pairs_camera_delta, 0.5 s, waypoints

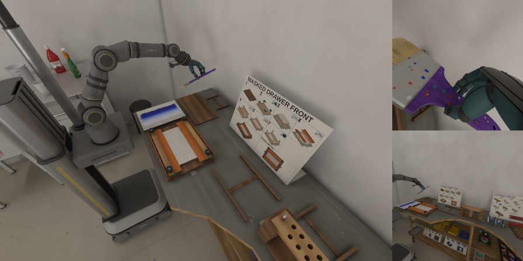R 21 -315 1023, 45 79 42, 63 -61 48, 27, tips 11 21 104, 18 59 105, 3 61 105. Base. Camera 703, -5 -71 -71

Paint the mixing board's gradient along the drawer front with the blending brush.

position x=-84 y=+26 z=-21 rotation rx=-3.9 ry=-18.8 rz=-16.5 grip=-15 thumb thumb_x=+4 thumb_y=+30 thumb_z=-12 index index_x=-1 index_y=-20 index_z=-6 middle middle_x=+0 middle_y=-12 middle_z=-3 | base forward=+0 left=+0 turn_left=+0.0
